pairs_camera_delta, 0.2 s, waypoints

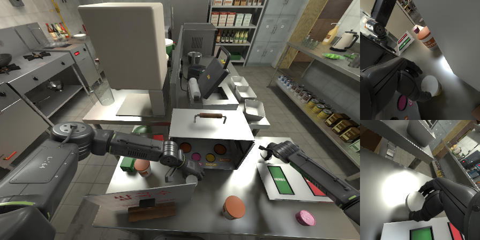R 468 186 699, 1 70 71, 56 -60 58, 50, tips 12 9 105, 17 72 105, 3 71 105, -10 66 102, -23 68 92. L 54 260 584, 0 71 70, -100 -5 4, 50, tips 13 -8 105, 18 -70 106, 3 -70 106, -11 -70 102, -23 -72 92. Base. Camera 672, 0 -72 -70

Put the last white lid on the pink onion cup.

R: position x=+7 y=+34 z=-63 rotation rx=+2.0 ry=+1.0 rz=-1.0 grip=-15 thumb thumb_x=+1 thumb_y=+18 thumb_z=-2 index index_x=+0 index_y=-11 index_z=-1 middle middle_x=+0 middle_y=-6 middle_z=-1 ring ring_x=+0 ring_y=+1 ring_z=+0 little little_x=+0 little_y=+0 little_z=+0 | L: position x=+0 y=+0 z=-1 grip=+1 thumb thumb_x=+0 thumb_y=+0 thumb_z=+0 index index_x=+0 index_y=+0 index_z=+0 middle middle_x=+0 middle_y=+0 middle_z=+0 ring ring_x=+0 ring_y=-1 ring_z=+0 little little_x=+0 little_y=+0 little_z=+0 | base forward=+0 left=+0 turn_left=+0.0
